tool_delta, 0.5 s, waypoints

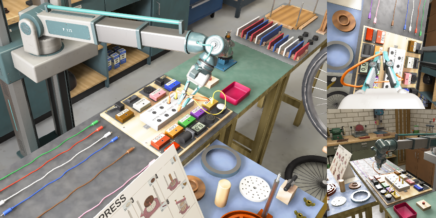R 107 792 1014, -45 83 -31, -83 -27 49, 5. Camera 960, 3 63 77, 100 -5 0

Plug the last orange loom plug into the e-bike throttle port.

R467485563500489557495
